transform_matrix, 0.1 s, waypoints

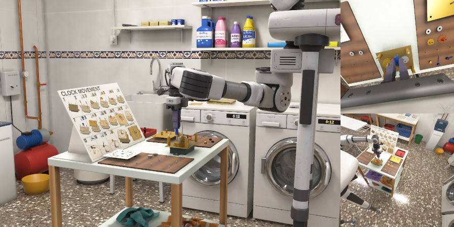R 628 -20 103, 0 -1 -100, -3 -100 1, 11. Base. Camera 53 1456 403, 37 -91 -16, -93 -38 0
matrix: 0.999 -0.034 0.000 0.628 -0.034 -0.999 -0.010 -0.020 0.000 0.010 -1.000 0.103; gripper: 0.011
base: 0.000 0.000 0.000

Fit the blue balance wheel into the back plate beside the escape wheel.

matrix: 0.999 -0.033 -0.002 0.629 -0.033 -0.999 -0.016 -0.020 -0.002 0.016 -1.000 0.098; gripper: 0.000
